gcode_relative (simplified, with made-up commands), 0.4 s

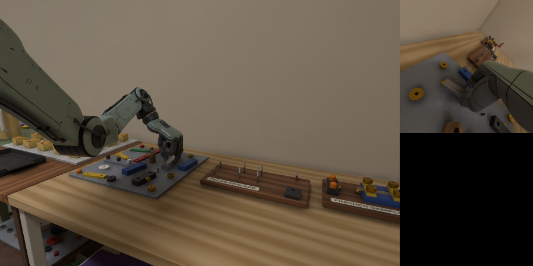R 727 60 35, -1 0 -100, 16 -99 0, 6, tips 19 38 148, 21 73 150, 8 53 77, -13 50 69. Base. Camera -17 -432 362, 87 43 -24, 44 -90 0

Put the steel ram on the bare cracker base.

G91 G1 X0.9 Y-47.0 Z43.9 A0.0 B0.1 C11.6 S0.0
M100 (middle) 0.1 0.6 -1.1
M100 (ring) 0.0 1.9 -0.6
